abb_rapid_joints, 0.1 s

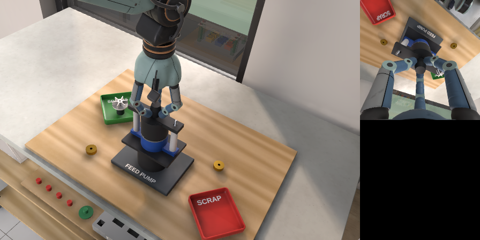R joints 21 14 94 5 62 -106, 445 -170 199, 0 0 -100, 13 99 0, 17, tips 0 -16 145, 15 9 146, -15 8 146. Torso joints 166. Camera -19 -392 689, 67 24 -71, 41 -91 9
MoveAbsJ [21.4,13.8,93.6,4.6,62.0,-105.6], vmax, fine, tool0;
g_MoveTo 17.4;
Set_thumb [0.0,-16.1,145.5];
Set_index [14.9,8.6,145.7];
Set_middle [-14.5,8.4,145.5];
Set_torso [166.0];

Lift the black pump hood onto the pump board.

g_MoveTo 1.5;
Set_thumb [0.0,-3.1,138.8];
Set_index [-2.4,-1.0,135.2];
Set_middle [2.7,-1.1,135.0];
